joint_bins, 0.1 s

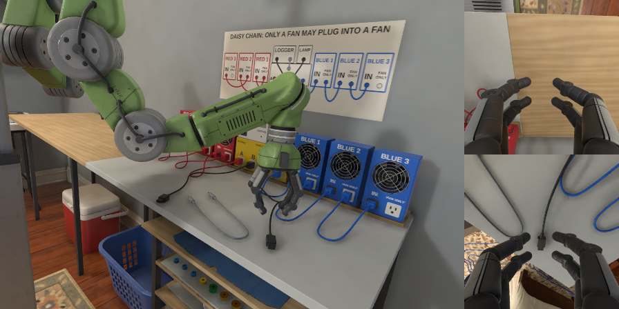R joints 39 -15 36 95 108 157 117, 336 -421 81, -5 -4 -100, 69 -72 0, 34, tips 18 -25 147, 18 25 147, -18 25 147, -18 -25 147. L joints 44 -26 75 67 124 148 -12, 369 452 157, 9 1 -100, 0 100 1, 34, tips 18 25 147, 18 -25 147, -18 -25 147, -18 25 146. Torso joints 765. Base. Camera -167 -702 344, 74 62 -26, 65 -75 9

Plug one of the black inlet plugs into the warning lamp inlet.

130 132 119 131 136 120 135 69 128 128 128 128 128 128 128 128 128 128 128 128 128 128 128 128 128 128 128 68 128 128 128 128 128 128 128 128 128 128 128 128 128 128 128 128
